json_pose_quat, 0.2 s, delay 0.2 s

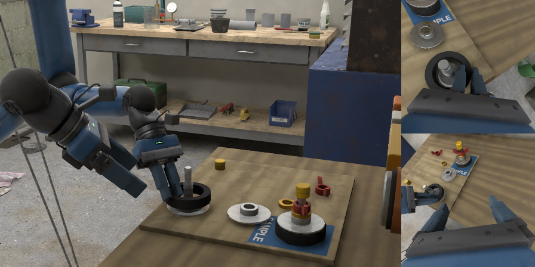R 479 -273 978, 63 35 -69, 44 -89 -5, 94. L 492 -76 856, 46 -49 -74, -73 -68 0, 17. Camera 781 -1082 1331, -21 93 -31, 98 22 0
{"right": {"position": [0.479, -0.273, 0.978], "rotation": [0.111, -0.898, -0.201, -0.375], "gripper": 0.094}, "left": {"position": [0.492, -0.076, 0.856], "rotation": [0.143, 0.857, -0.371, 0.328], "gripper": 0.017}}

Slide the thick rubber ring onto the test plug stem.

{"left": {"position": [0.492, -0.076, 0.842], "rotation": [0.142, 0.857, -0.371, 0.329], "gripper": 0.000}}
